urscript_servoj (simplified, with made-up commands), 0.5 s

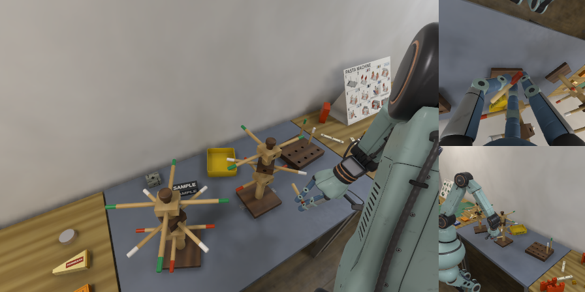R joints 60 21 123 -143 -52 17, 239 -256 141, 21 37 -91, 22 89 41, 17, tips 0 -9 146, 14 16 156, -15 12 156. Torso joints 273. Base. Head -29 42. Camera 46 170 730, 65 -35 -67, -48 -88 0
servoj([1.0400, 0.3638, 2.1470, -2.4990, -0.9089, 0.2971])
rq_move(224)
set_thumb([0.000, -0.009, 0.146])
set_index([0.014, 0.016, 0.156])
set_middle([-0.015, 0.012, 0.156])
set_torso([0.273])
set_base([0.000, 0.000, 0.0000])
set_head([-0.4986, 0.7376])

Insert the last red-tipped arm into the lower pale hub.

servoj([0.8675, 0.1983, 2.3247, -2.5833, -0.6566, 0.2102])
rq_move(251)
set_thumb([0.000, -0.004, 0.144])
set_index([0.014, 0.013, 0.156])
set_middle([-0.015, 0.008, 0.156])
set_base([0.000, 0.000, 0.0002])
set_head([-0.4960, 0.7381])
